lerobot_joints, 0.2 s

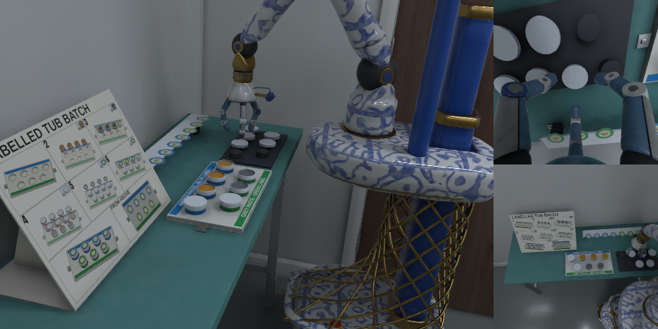R joints -29 28 -32 123 26 36 -69, 439 10 71, 0 1 -100, 68 73 1, 65, tips 0 -41 147, 35 20 147, -35 20 147. Torso joints 499. Base. Camera 192 1422 578, 14 -91 -40, -98 -18 6
{"j1.pos": -28.9, "j2.pos": 27.5, "j3.pos": -32.4, "j4.pos": 122.6, "j5.pos": 25.6, "j6.pos": 36.5, "j7.pos": -68.7, "grip.pos": 46, "thumb_x.pos": 0.0, "thumb_y.pos": -40.6, "thumb_z.pos": 146.9, "index_x.pos": 35.4, "index_y.pos": 20.2, "index_z.pos": 146.9, "middle_x.pos": -34.9, "middle_y.pos": 20.1, "middle_z.pos": 146.6, "t1.pos": 499.5, "forward.pos": 0.0, "left.pos": 0.0, "turn_left.pos": 0.0}

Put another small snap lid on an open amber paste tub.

{"j1.pos": -28.9, "j2.pos": 27.7, "j3.pos": -32.6, "j4.pos": 122.6, "j5.pos": 25.4, "j6.pos": 36.3, "j7.pos": -68.4, "grip.pos": 46, "thumb_x.pos": 0.0, "thumb_y.pos": -40.6, "thumb_z.pos": 146.9, "index_x.pos": 34.9, "index_y.pos": 19.8, "index_z.pos": 146.7, "middle_x.pos": -35.1, "middle_y.pos": 20.0, "middle_z.pos": 146.7, "t1.pos": 499.6, "forward.pos": 0.0, "left.pos": 0.0, "turn_left.pos": 0.0}
